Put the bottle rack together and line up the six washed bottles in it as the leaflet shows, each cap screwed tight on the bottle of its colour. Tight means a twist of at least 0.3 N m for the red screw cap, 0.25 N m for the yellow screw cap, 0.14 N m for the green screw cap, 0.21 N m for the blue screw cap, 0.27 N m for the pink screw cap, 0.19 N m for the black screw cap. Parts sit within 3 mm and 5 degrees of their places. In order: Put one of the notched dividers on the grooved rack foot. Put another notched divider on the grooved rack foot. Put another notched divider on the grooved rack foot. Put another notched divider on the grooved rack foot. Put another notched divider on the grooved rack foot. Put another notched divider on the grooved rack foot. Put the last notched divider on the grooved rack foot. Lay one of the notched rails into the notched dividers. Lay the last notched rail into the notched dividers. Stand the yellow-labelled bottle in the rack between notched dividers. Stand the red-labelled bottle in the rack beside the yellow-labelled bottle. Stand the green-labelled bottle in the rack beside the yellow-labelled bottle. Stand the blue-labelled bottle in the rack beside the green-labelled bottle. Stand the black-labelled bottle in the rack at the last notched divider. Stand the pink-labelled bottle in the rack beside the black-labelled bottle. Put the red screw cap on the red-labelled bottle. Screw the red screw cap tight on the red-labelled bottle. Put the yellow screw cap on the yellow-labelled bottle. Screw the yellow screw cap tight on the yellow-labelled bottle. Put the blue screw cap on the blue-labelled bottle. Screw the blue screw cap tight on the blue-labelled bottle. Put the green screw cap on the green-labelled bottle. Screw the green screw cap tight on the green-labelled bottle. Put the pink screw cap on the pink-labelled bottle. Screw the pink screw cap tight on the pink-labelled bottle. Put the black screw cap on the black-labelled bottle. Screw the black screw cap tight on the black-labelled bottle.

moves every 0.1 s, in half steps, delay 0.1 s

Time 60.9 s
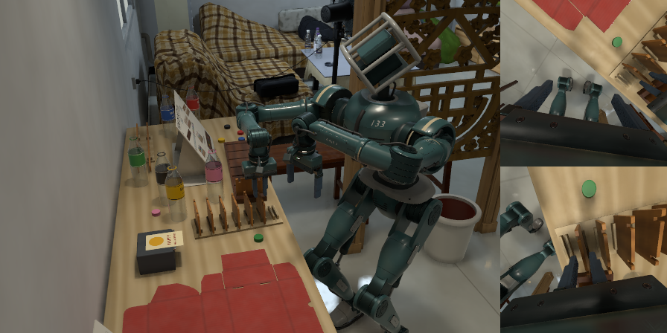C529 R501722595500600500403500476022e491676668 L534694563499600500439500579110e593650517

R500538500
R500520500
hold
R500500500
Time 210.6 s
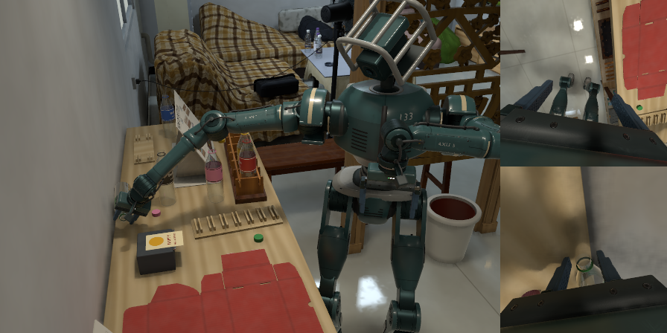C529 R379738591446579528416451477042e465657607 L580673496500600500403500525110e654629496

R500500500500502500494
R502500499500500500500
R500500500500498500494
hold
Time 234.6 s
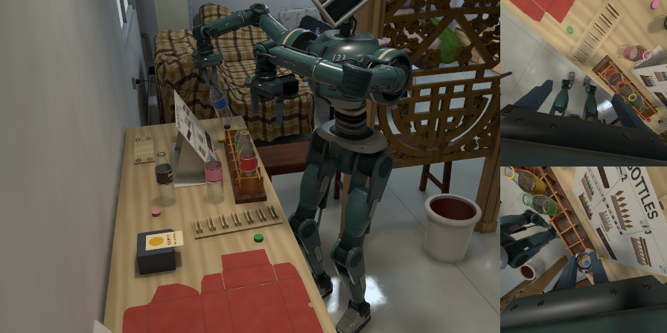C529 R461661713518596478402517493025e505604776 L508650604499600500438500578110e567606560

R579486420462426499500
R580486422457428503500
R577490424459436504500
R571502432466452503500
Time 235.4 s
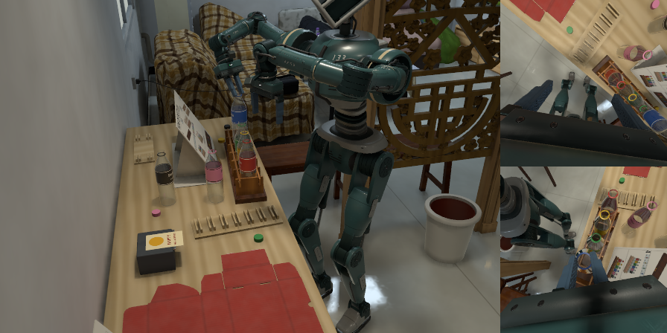C529 R483664690534585460424500435025e502611777 L508650604499600500438500578110e567606560

R500506500
R498500501500500500500
hold
R500500500
R500504500
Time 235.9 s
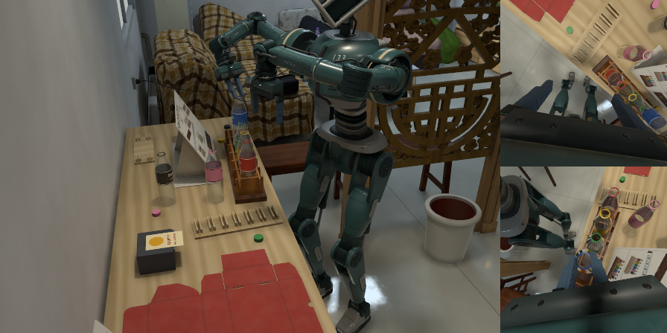C529 R483664690534585460424500435025e502611777 L508650604499600500438500578110e567606560

R498516501499500498500
R498528501
R497532500
R499536498
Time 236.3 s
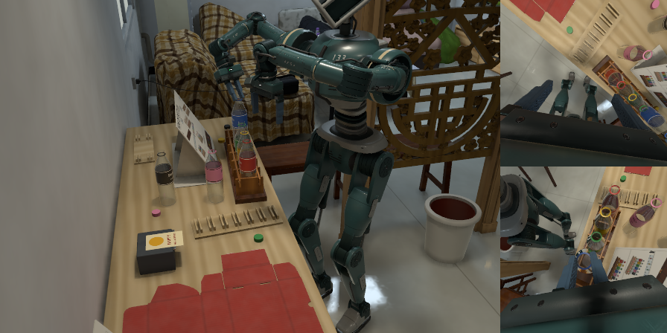C529 R483669691534585460424500435025e502612777 L508650604499600500438500578110e567606560

R500548500
R500558500
R498560501
R498554501
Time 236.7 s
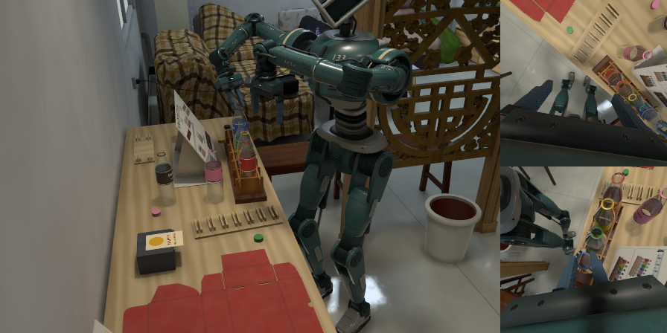C529 R483680690534585460424500435025e499613776 L508650604499600500438500578110e567606560

R500540500
R500526500
hold
hold
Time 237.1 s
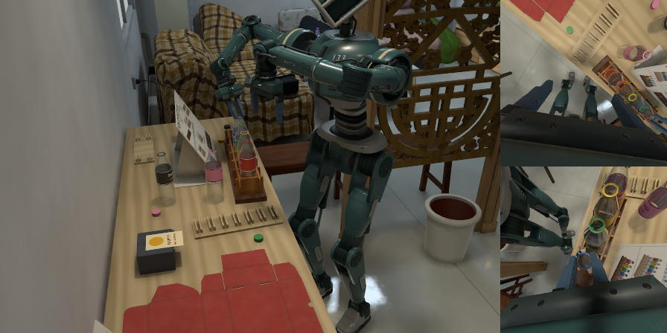C529 R483686690534585460424500435025e498615775 L508650604499600500438500578110e567606560

hold
R500504503502500499519
hold
R501504502
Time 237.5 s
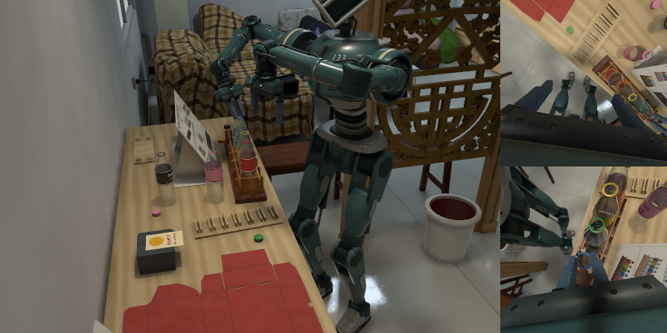C529 R483687691535585460424501435039e498615775 L508650604500600500438500578110e567606560

hold
hold
R500484500
R499466498500500500504
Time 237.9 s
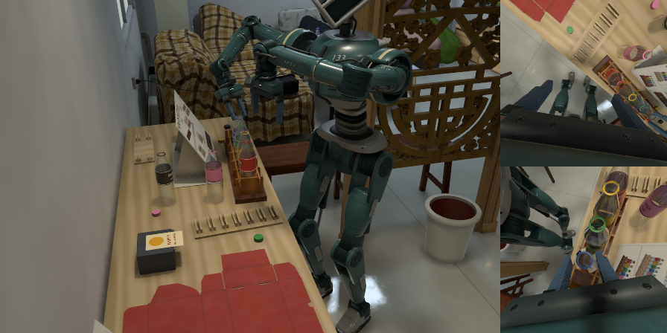C529 R483684691535585460424501435044e498614775 L508650604500600500438500578110e567606560

R491444489501504502500
R479432479504510502500
R457444457508520501500
R435468438513528499500
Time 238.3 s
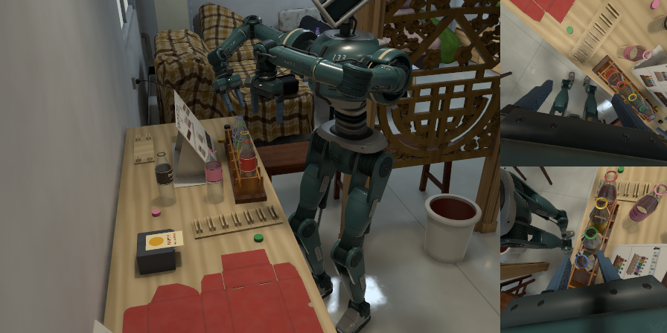C529 R477673684530587461418503443048e496617774 L508650604499600500438500578110e567606560

R424490426514534501500
R422500420513536502500
R423504418513536502500e431582409
R425506417513536502500e438560402
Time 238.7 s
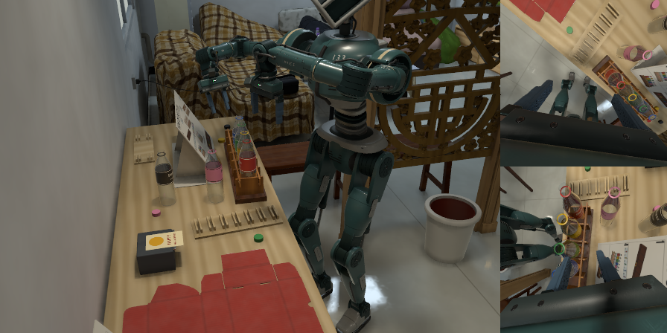C529 R460672668520591463406507466048e480637758 L508650604499600500438500578110e567606560

R426508416511536504500
R429508416510536505500
R428506417510538505500
R425506417510538505500
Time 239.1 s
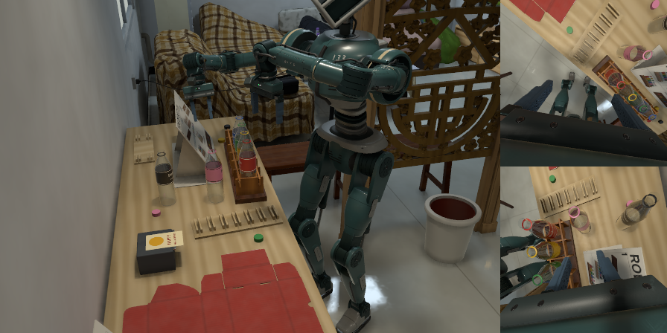C529 R444673650509594466400507493048e470645737 L508650604499600500438500578110e567606560

R420508421507536505500
R417508426505536506500
R414508432505538506500
R411508435504538507500
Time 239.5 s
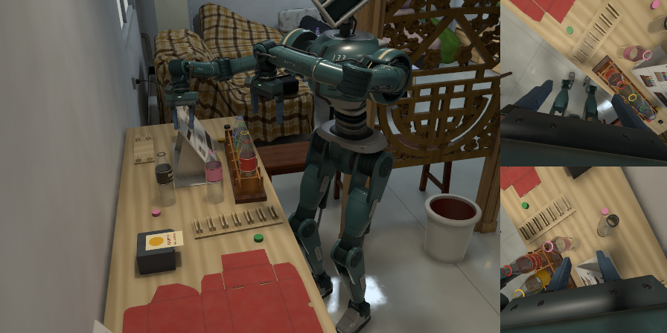C529 R429674637499595469401504516048e465644716 L508650604499600500438500578110e567606560

R412518439504530507500
R421530447502522506500
R444536464501514504500
R470538484
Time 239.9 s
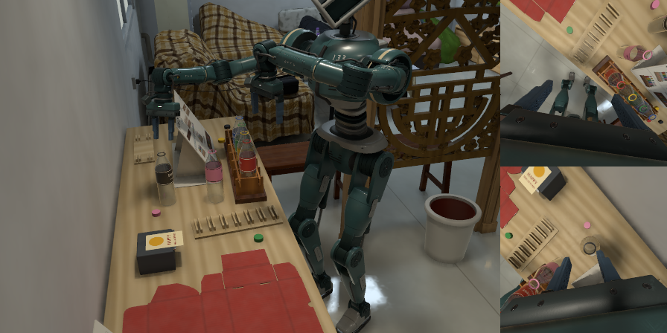C529 R414679626492596472406502533048e465641698 L508650604499600500438500578110e567606560

R487526498
R496512501
hold
hold
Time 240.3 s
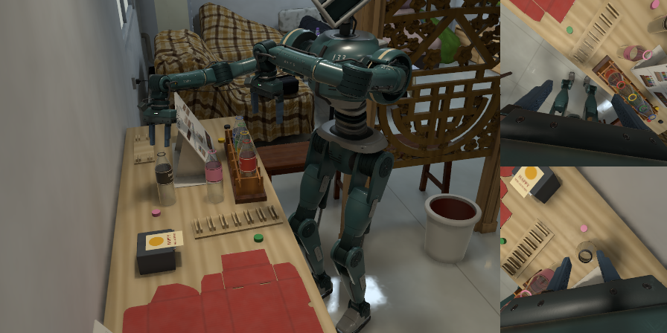C529 R412683625490596472406500534048e465642697 L508650604499600500438500578110e567606560

R500518500
R500534500501500502500
R498542501
R500536500
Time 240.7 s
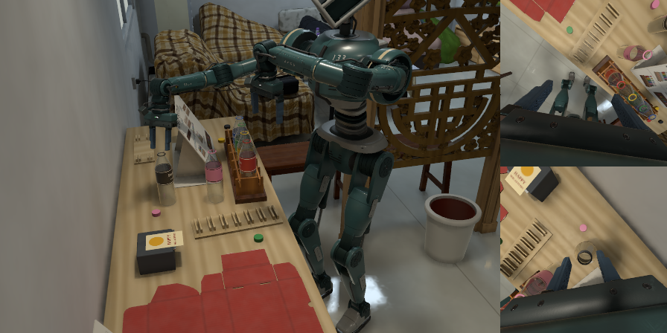C529 R412689625490596473406499534048e466644697 L508650604499600500438500578110e567606560

R500522500
hold
hold
R500500500500500500495
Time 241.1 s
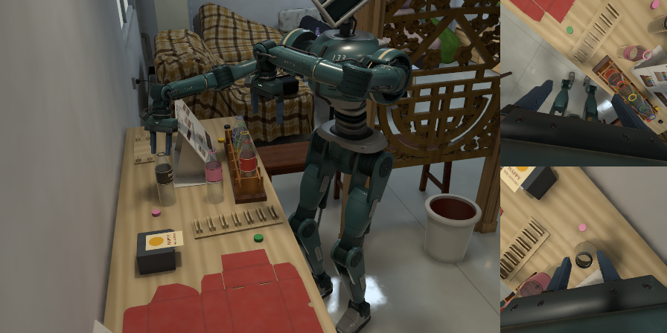C529 R412691625490596473406499534048e466645697 L508650604499600500438500578110e567606560

hold
R500500500500500500495
hold
R500500500500500500495
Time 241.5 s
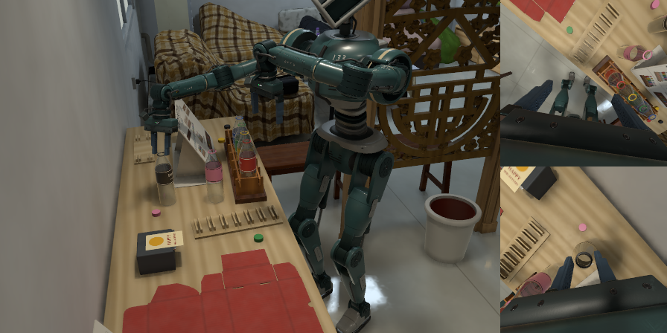C529 R412691625490596473406499534035e466645697 L508650604499600500438500578110e567606560

hold
R500500500500500500495
hold
R500500500500500500495
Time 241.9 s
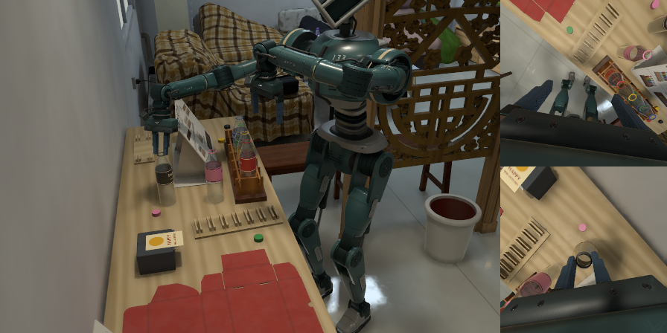C529 R412691625490596473406499534025e466645697 L508650604499600500438500578110e567606560

hold
R500500500500500500495
hold
R500500500500500500495
R500500500500500500504
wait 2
R501480502
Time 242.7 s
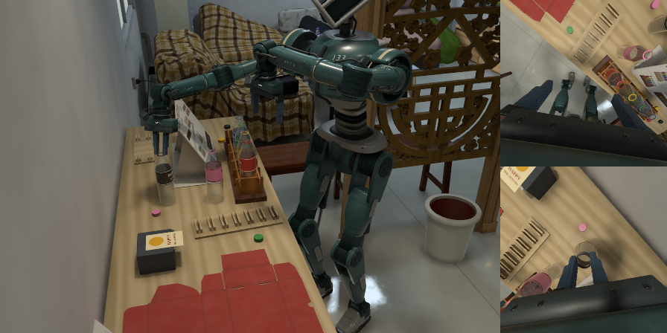C529 R412691625490596473406499534024e466645697 L508650604499600500438500578110e567606560

R504456502
R517428507
R533412511
R546402519
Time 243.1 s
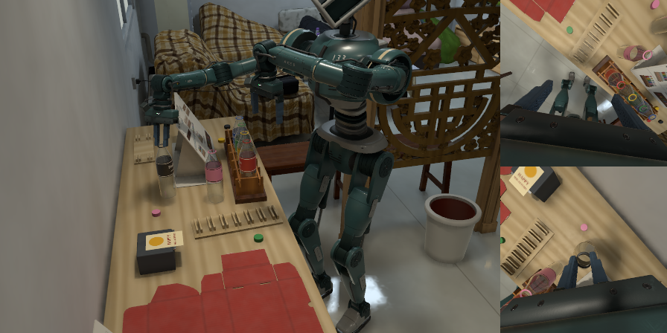C529 R417675627489596473406499534024e465641701 L508650604499600500438500578110e567606560

R554402522501500502500
R559404522
R561406524
R562408528500498500500
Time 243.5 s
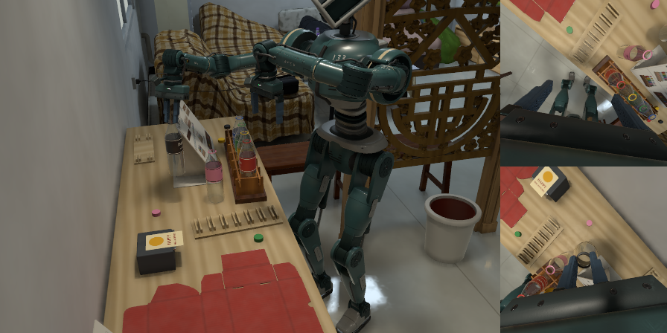C529 R429655632488596473406498534024e463635708 L508650604500600500438500578110e567606560

R559410534
R558412542501500502500e497452540
R556416555e500434558 Le500500500
R546428574e508434578
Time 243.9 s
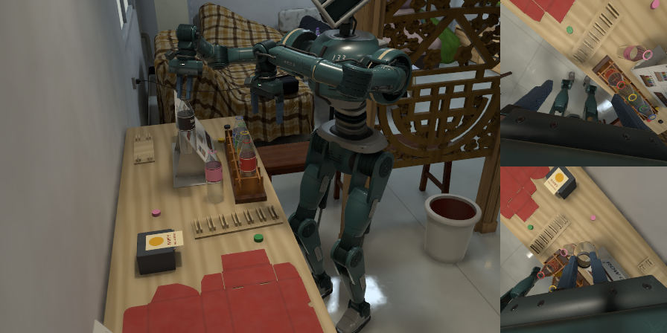C529 R441637642487595473406496533024e463626717 L508650604500600500438500578110e567606560

R532442589500500497500e515448587
R513458600499500496500
R499472608
R488482611
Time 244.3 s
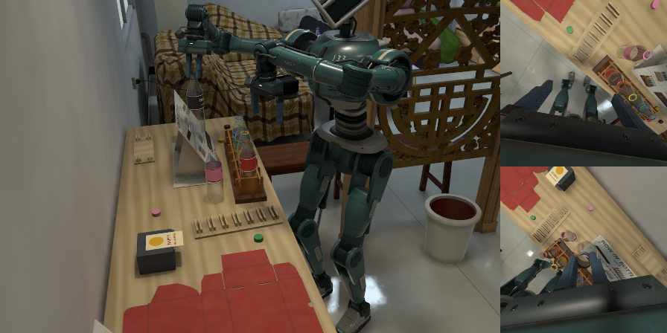C529 R444630660488595473406498534024e467619735 L508650604499600500438500578110e567607560

R485494614500500497500
R493512607
R502528597
R508534570
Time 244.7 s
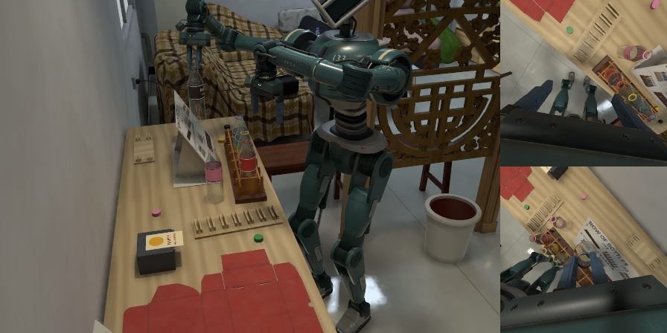C529 R443632682489595472406499534024e475622753 L508650604499600500438500578110e567607560

R511530543
R507516517
R502506506
hold
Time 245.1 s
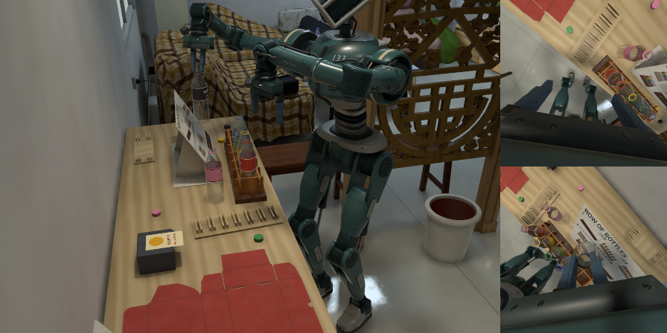C529 R444636688490596473406499534024e480623759 L508650604499600500438500578110e567607560

hold
B500500499
B497502491
B491506475
B485511457
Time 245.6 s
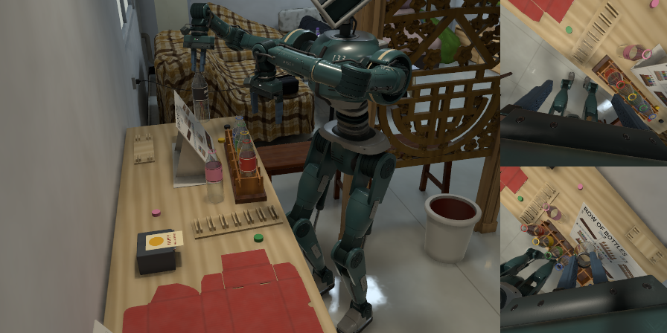C529 R447636695489596473407499538023e484623763 L507650608500600500442500581110e566607561

B480514443
B477516435
B477516433
B479515437
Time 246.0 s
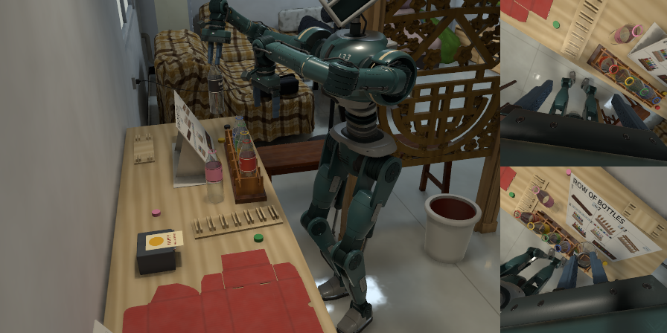C529 R466636721483596476416499555023e513623780 L508650624500600500458500591110e557607566

B482513447
B487509462
B493505480
hold
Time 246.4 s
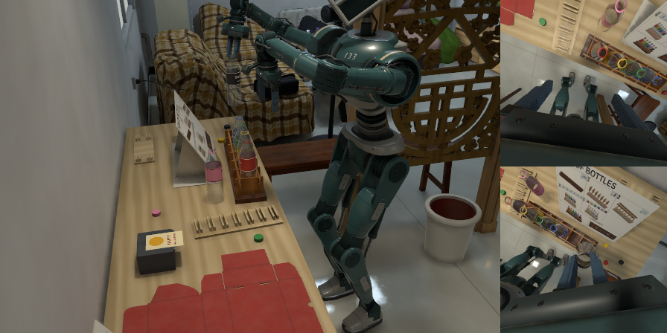C529 R477636732481596477422499563023e533623788 L510650632499600500467500594110e551607571

hold
hold
hold
hold
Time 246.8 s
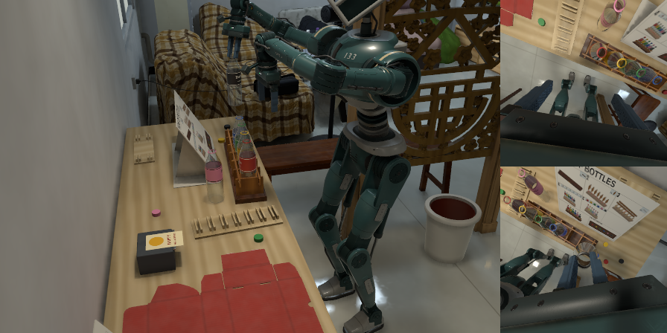C529 R476636732481596478422499562024e533623788 L510650632499600500466500594110e551607570

hold
R499504498
R500518497500494500500
R499538493500488500500
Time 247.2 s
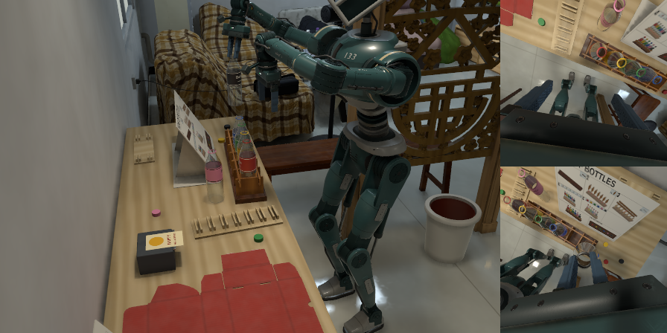C529 R476638731482596477420499560024e533624788 L510650632499600500466500594110e551607571

R497564487500478500500
R495584483500468500500
R497594481499464498500
R498590486499466498500
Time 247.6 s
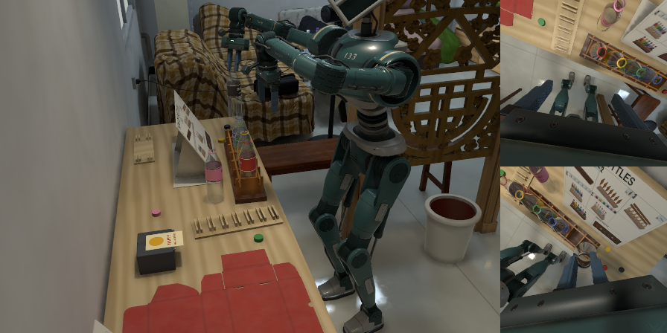C529 R476656728488596473409500541024e536626790 L510650632499600500466500594110e551607570

R499572490500476500500
R499550496500488500500
R500524500
hold
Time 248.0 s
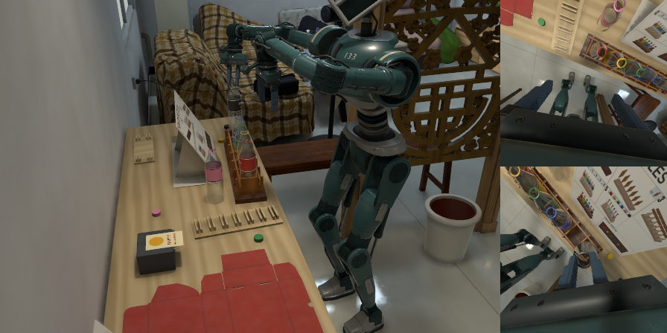C529 R476665727491596472406501533024e537628790 L510650632499600500466500594110e551607570

R500500500
hold
R500502500
R503510500
R507522499
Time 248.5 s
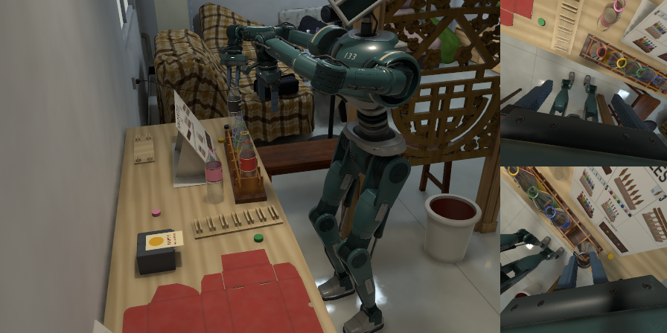C529 R476666727491596472406500533024e537628790 L510650632499600500466500594110e551607570

R506530500
R503534500
R500544500
R500556500
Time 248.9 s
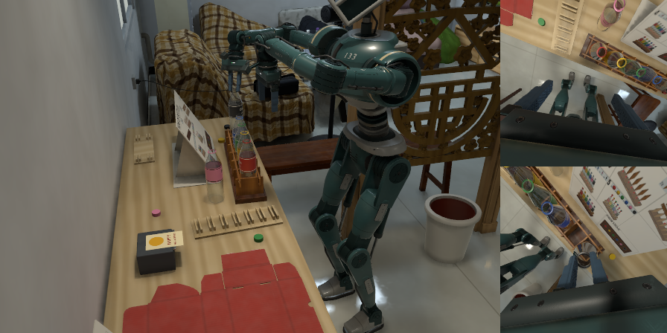C529 R477673727491596472406501533024e538628791 L510650632499600500466500594110e551607571

R500560500
R500556500
R500542500
R500528500
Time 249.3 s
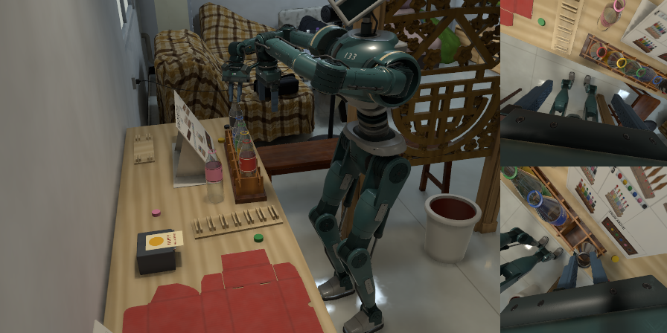C529 R477685727491596472406501533024e539629791 L510650632499600500466500594110e551607571

R500512500
R500504500
hold
hold
R500502500500500500520
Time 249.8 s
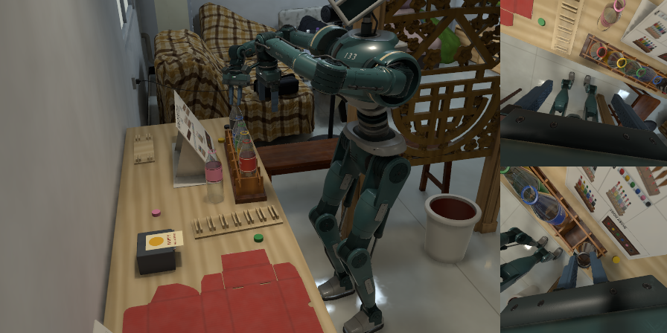C529 R477686727491596472406500533024e539629791 L510650632499600500466500594110e551607571

hold
hold
R500500500
hold
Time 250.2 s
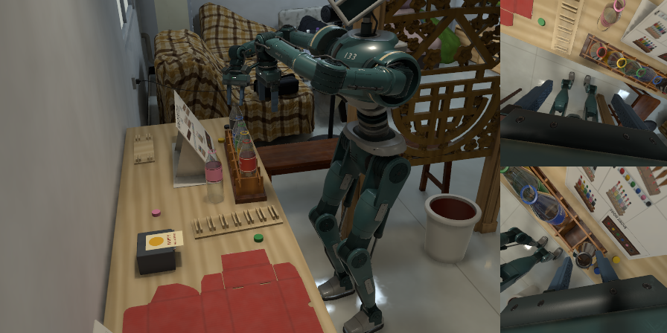C529 R477686727491596472406500533044e539630791 L510650632499600500466500594110e551607571

hold
R500490500
R500470500
R498454489500500500504
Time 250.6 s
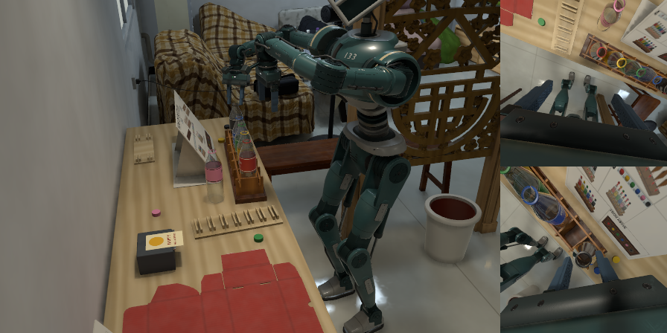C529 R477684727491596472406500533044e539629791 L510650632499600500466500594110e551607571

R495448467
R489458438
R482474410e431510454
R480490392e422512441
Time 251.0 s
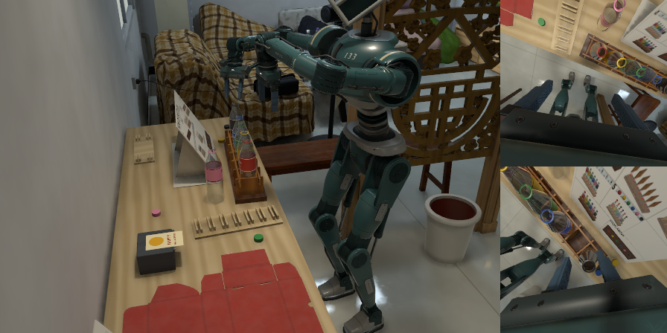C529 R474675712491596472406500533048e530631786 L510650632499600500466500594110e551607571

R479496388e422514432
R479500388e427516426
R479500388e433516420
R479502388e438512414
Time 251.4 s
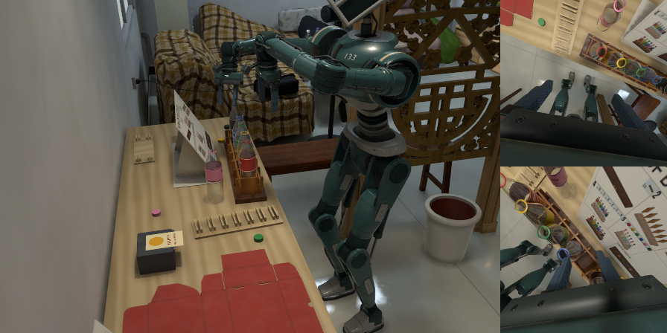C529 R469675689491596472406501533048e514634770 L510650632499600500466500594110e551607571

R481502387
R481500387
R479500388
R480500390
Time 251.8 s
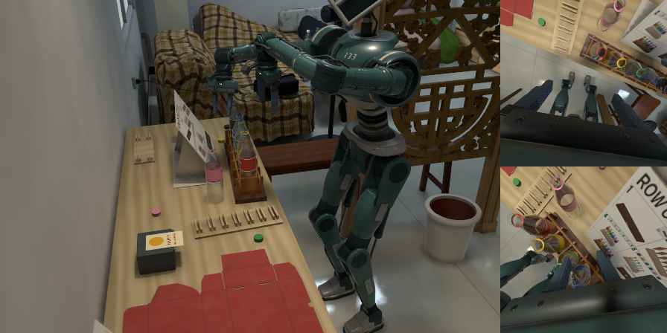C529 R465675665491596473406500533048e502635749 L510650632499600500466500594110e551607571

R479500388
R479500388
R479502388
R480508392
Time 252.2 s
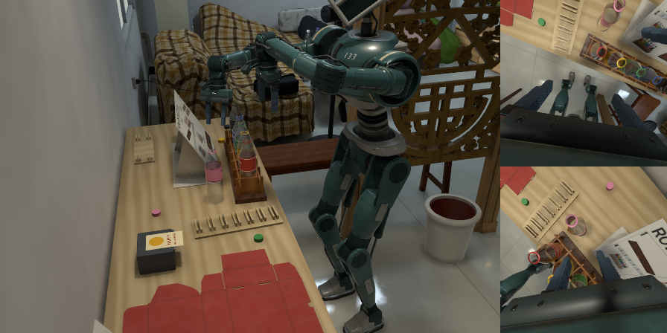C529 R461675644491596473406500533048e497634726 L510650632499600500466500594110e551607571

R481520400
R485532422
R490538455
R494532484
